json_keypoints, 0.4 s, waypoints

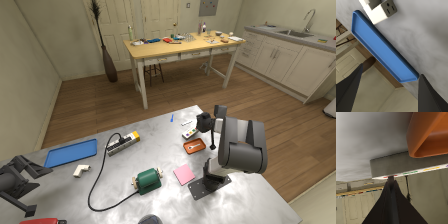R 338 -406 42, 82 11 -57, -14 99 -1, 8. L 306 334 105, 65 -30 -69, -19 82 -54, 75. Camera -83 -33 652, 68 -29 -67, -39 -92 0
{"right": {"points": [239.9, -419.1, 110.0, 339.9, -419.7, 42.2, 336.2, -392.4, 42.0]}, "left": {"points": [227.9, 370.2, 188.4, 297.0, 372.6, 79.4, 315.4, 294.8, 130.7]}}

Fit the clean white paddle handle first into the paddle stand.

{"right": {"points": [239.8, -419.0, 106.6, 339.3, -415.9, 38.9, 336.6, -396.1, 38.8]}, "left": {"points": [228.0, 370.1, 188.4, 297.0, 372.6, 79.4, 315.4, 294.8, 130.7]}}
